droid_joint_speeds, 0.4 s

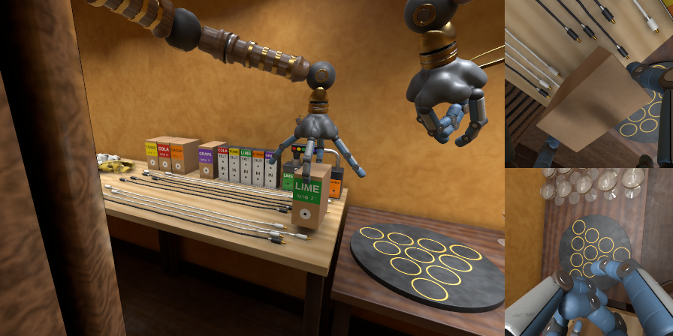R joints 75 102 -113 132 52 -73 -68, 581 -483 333, 35 -36 -86, -61 62 -50, 0, tips 0 21 146, 18 0 179, 0 -23 110, -18 0 179. L joints 1 80 -105 76 84 -74 -105, 657 -167 191, 0 0 -100, 100 -4 0, 142, tips 0 83 179, 140 0 160, 0 -78 179, -140 0 163. Torso joints 526. Base. Camera -124 -298 429, 88 38 -29, 40 -92 1

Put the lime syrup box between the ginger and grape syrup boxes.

[0.00, 0.00, 0.00, -0.01, 0.00, 0.01, -0.01, 1.00, 0.000, 0.000, 0.000, 0.000, 0.000, 0.000, 0.000, 0.000, 0.000, 0.000, 0.000, 0.000, 0.09, 0.03, 0.03, 0.21, -0.03, -0.06, 0.11, 0.35, 0.000, 0.000, 0.000, 0.000, 0.000, 0.000, 0.000, 0.000, 0.000, 0.000, 0.000, 0.000, -0.001, 0.000, 0.000, 0.000]
